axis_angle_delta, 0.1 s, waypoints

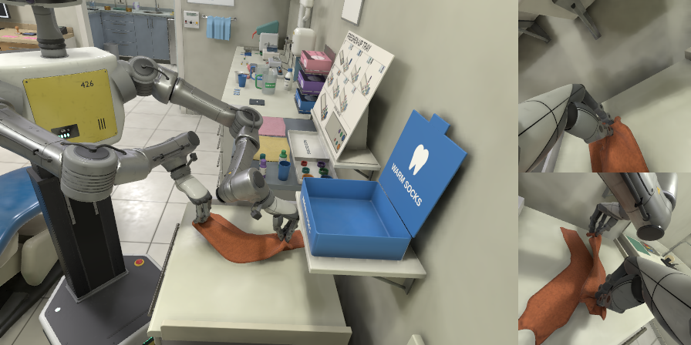R 440 200 882, 9 0 -100, 100 4 9, 0, tips 18 46 135, 26 55 136, 6 55 135, -11 51 132. L 690 328 882, 5 6 -100, -60 -80 -8, 0, tips 17 -42 135, 26 -54 136, 4 -51 135, -11 -50 131. Base. Camera 1085 -309 1562, -54 66 -52, 74 67 8

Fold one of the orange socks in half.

right position: -0.7 3.0 -2.4; rotation: 0.03 1.00 -0.01 2.0; gripper: 0.0; thumb: 0.5 3.7 -2.0; index: -0.7 -2.2 -1.1; middle: 0.0 -1.1 -0.6
left position: -0.8 3.1 -2.4; rotation: -0.77 0.63 -0.03 1.5; gripper: 0.0; thumb: 0.6 -4.0 -2.1; index: -0.7 2.3 -1.2; middle: 0.2 1.0 -0.6; ring: 0.0 0.0 0.0
base: 0.0 0.0 0.0
